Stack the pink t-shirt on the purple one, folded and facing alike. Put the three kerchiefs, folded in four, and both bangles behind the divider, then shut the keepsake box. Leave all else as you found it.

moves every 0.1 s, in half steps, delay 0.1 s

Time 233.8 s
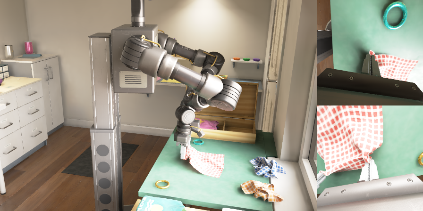C518 R530676588498600501471501404002e565585542 L539676628499600500597500474002e574578670

R532470488501500510500 L531470490499502508500
R532474488503500510500 L533472490499502508500
R536478486502500514500 L538478488497500510500
R538484486504500517500 L538484488497500512500
R540488487504500519500 L540488489496500514500
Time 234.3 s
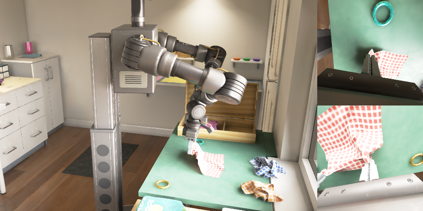C518 R538669586490599503471500404002e567576532 L547669625493600498596506474002e577570674

R540490485506500519500 L542490489496500514500
R540494485506500519500 L542494487496500514500
R540498485504500519500 L540498487496500514500
R540502485504500519500 L540504487497500512500e500496496
R540508485504500519500 L540508489497500512500e499500494
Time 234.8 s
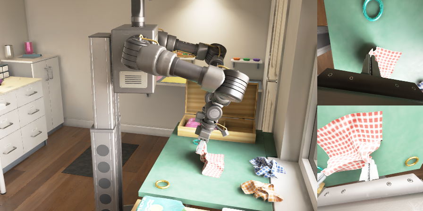C518 R548667582474596508471500404002e565572524 L557667622481598495595517473002e578568678

R540512487504500517500 L540510489497500512500e499502488
R538514486504500517500 L540512489496500514500
R536516486504500517500 L538516488496500514500
R534518486504500517500 L536518488497500512500
R532522488504500517500 L531522490497500510500
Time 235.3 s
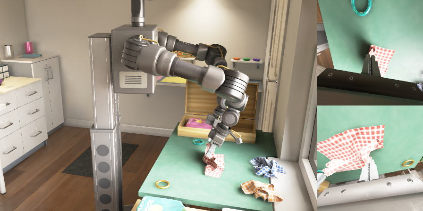C518 R559670579458590512471499404002e566573526 L568670618469594491592528472002e577570674

R529524489502500516500 L529524491497500510500
R525526491502498514500 L527528493499500510500
R523528491503498512500 L525530493499500510500
R521528490503500510500 L521528492499500508500
R517526492501500510500 L519526494497500506500
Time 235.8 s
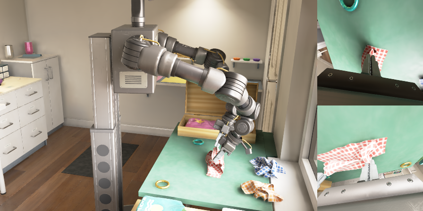C518 R566676577447584515472499404002e567577534 L575676616461591489589535472002e575575667

R513526493501500508500 L514526498500500504500
R511526495501500506500 L512524499500500504500
R510522497500500504500 L510522499
R506518497500500504500 L508518499500500502500
R504512496 L504512498
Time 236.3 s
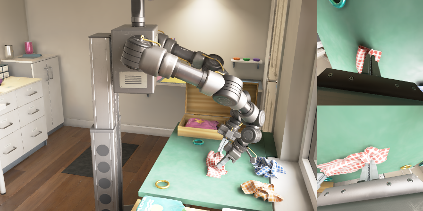C518 R569682576442580517471499404002e567583546 L578682615457589488588539471002e571581658

R502506498 L502506500
hold
hold
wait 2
R500500498500498500523
hold
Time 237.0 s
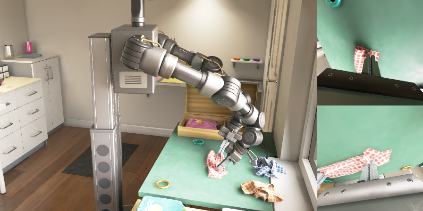C518 R570684575441579517471499404002e566584549 L579684615456589487587539471002e569582656

hold
L500500500
hold
hold
hold
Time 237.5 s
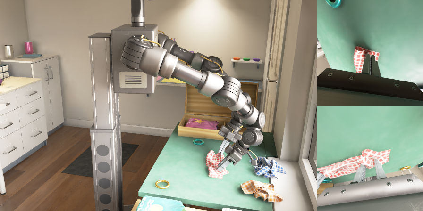C518 R570684575441579516472499404025e566584549 L579684615456589488587539471002e569582656

hold
R502496500
R506492499
R512478497498502500500
R519466496498502498500
R517456494497500490500
R509454493496498481500
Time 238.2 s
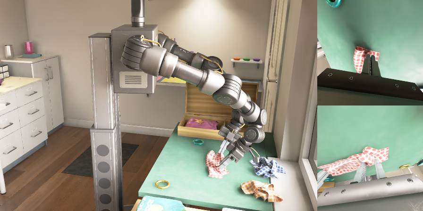C518 R572680575441579516471498404025e567581549 L579684615456589488587539471002e569582656

R499454494493498473500
R491456495492498469500
R486456498492498467500
R486456500492498467500
R488460501494498469500e493458455
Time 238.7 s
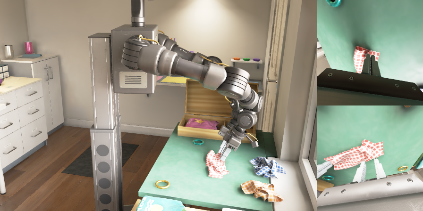C518 R572668573464593509473499404025e567567525 L579684615456589488587539471002e569582655

R490466499495498475500
R492478497496498483500
R496490500
R498498500498500498500
hold
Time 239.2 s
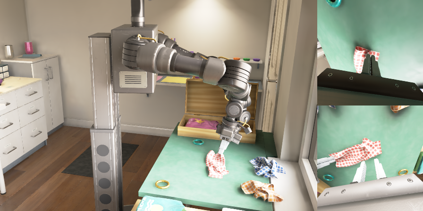C518 R570661573479598505474500404025e566562520 L579684615456589488587539471002e569582655

hold
hold
R498500500500500500540
R498500500500500500540
R498500502500500500540
R500500502500500500540
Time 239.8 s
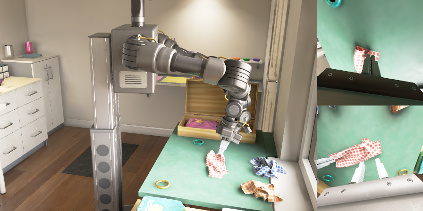C518 R570661573480598505473499404047e566562520 L579684615456589488587539471002e569582655

hold
hold
hold
hold
hold
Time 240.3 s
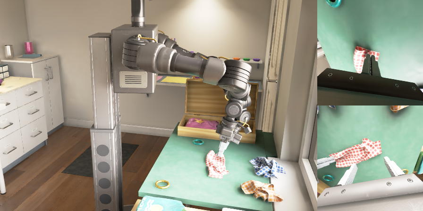C518 R570662573480598505473499404079e566562521 L579684615456589488587539471002e569582655

hold
R500500500500500500481
R500500500500504500500
R500502500500512500500
R502504502500522500500
R502506504500530500500
R504506504500534500500
R504506504502538500500
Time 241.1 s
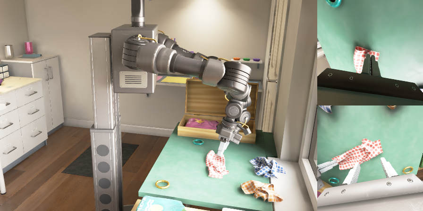C518 R570662573481598507461499408060e565564519 L579684615456589488587539471002e569582655

R505506505500538500500
R504508502500538500500
R505506505500538500500
R504508504500538500500
R504506504500538500500
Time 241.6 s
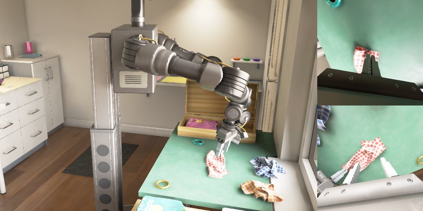C518 R571664574484598514433499426060e563568515 L579684615456589488587539471002e569582655

R504506504500538498500
R504508504500538500500
R505508505500538500500
R506506503500538500500e491508489
R504506502500538500500
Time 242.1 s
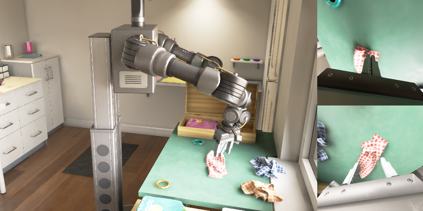C518 R573666576490598518412499453060e560572512 L579684615456589488587539471002e569582655

R504506502500538500500
R505508505500538500500
R505508505500538500500
R504508502500538500500
R506506503500538498500
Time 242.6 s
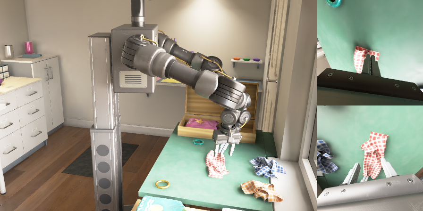C518 R574668576496598521401499485060e558575510 L579684615456589488587539471002e569582655

R504506502500538498500
R504508502500536500500
R506506503500532500500
R504504502500526500500e500502500
R502502502500518500500
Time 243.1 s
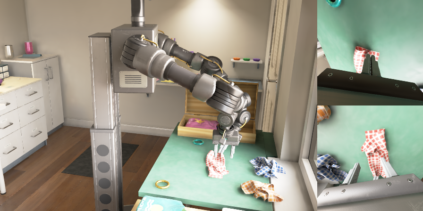C518 R575670577503598521401500517060e556579508 L579684615456589488587539471002e569582655

hold
R500500502500502500500
hold
hold
R500502502500500500460
R501506506500500500460
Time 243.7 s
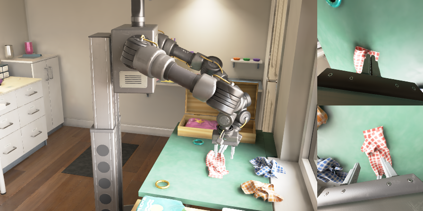C518 R575670577505598520403500525060e556579509 L579684615456589488587539471002e569582655

R502514514500500500460
R503522523
R505526529500502500462
R505524529
R504518521
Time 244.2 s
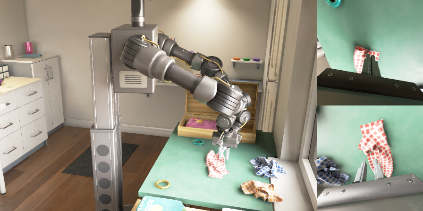C518 R576675582505598520403499526012e557582513 L579684615456589488587539471002e569582655

R503510512500500498500
hold
hold
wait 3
R500502500
R500504500
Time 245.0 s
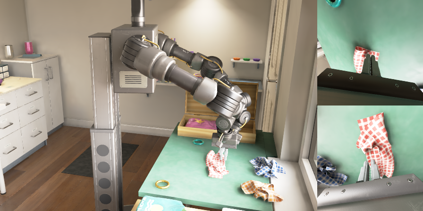C518 R577677584506598520403500526007e558584516 L579684615456589488587539471002e569582655

R498512498
R498518498
R496526496
R497526494
R495522489
